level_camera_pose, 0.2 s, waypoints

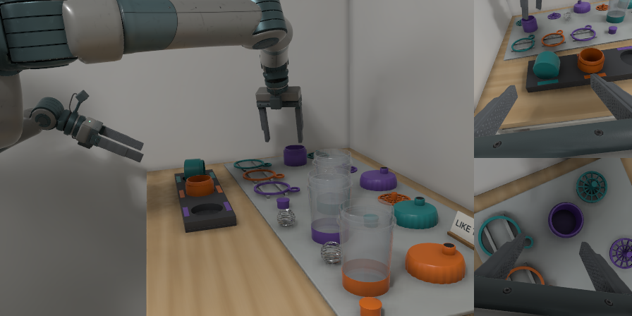R 126 318 1381, 10 95 29, 94 1 -34, 95. L -302 295 1236, 85 50 17, 19 0 -98, 128. Base. Camera 427, -2 26 96, 100 7 0
R531580595510595529594501466095 L425574559585550517519500402128 B500500500

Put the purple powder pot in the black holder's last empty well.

R540580603512593534594500466095 B500500501
